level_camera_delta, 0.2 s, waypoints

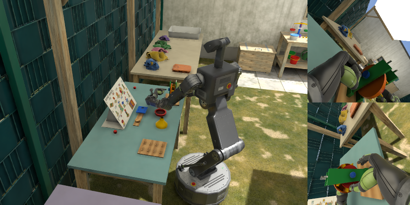R 281 1167 2155, -99 1 12, 11 50 86, 77, tips 15 1 125, 24 91 125, 6 95 125, -10 40 66, -21 39 60. L 135 1171 2169, 94 -4 33, 33 6 -94, 0, tips 21 -44 80, 17 -48 125, 6 -44 74, -10 -40 66, -23 -39 60. Base. Camera 1282, 1 52 86, 100 -2 0

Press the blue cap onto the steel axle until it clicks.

R491500501500500500464t499519500i500481500m500480500r500500500l501500499 L499500499500500500500t500500500i500499500m500500499r501500501l500500501 B500500500
